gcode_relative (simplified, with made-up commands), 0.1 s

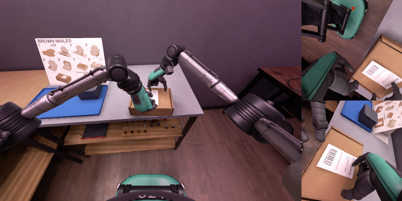R 563 -40 897, -4 -20 -98, 22 96 -20, 48, tips 15 5 124, 14 91 126, 6 43 74, -10 40 66, -21 39 59. L 437 0 946, 62 -52 -59, 68 -1 73, 14, tips 15 -26 124, 15 -68 125, 6 -44 74, -10 -40 66, -21 -39 59. Base. Head 0 41. Camera 139 0 1286, 66 0 -75, 0 -100 0

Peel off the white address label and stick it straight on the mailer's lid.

T1 G91 G1 X0.0 Y0.0 Z0.0 A0.0 B0.0 C0.0 S50.1
T2 G91 G1 X0.0 Y0.0 Z0.0 A0.0 B0.0 C0.0 S14.5
